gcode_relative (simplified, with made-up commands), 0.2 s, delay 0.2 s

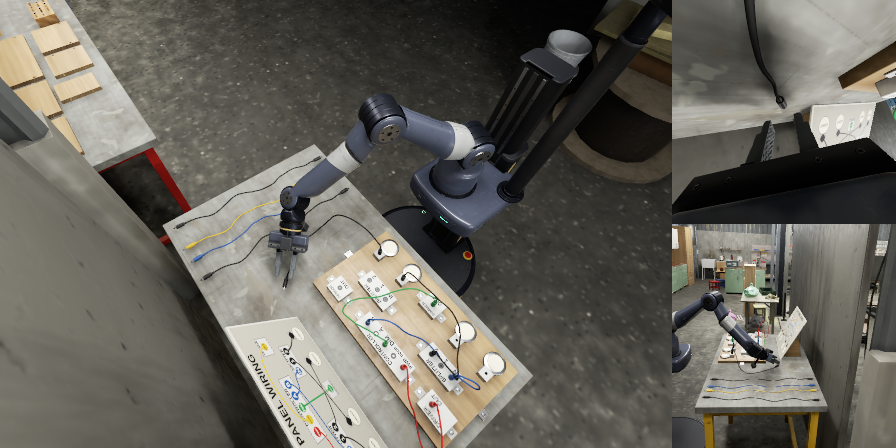R 714 -57 45, 59 56 -58, -69 73 0, 31. Base. Camera 841 326 1008, -32 -39 -87, -80 60 3

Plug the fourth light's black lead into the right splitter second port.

G91 G1 X-0.2 Y0.2 Z0.3 A0.2 B-0.5 C0.0 S30.6
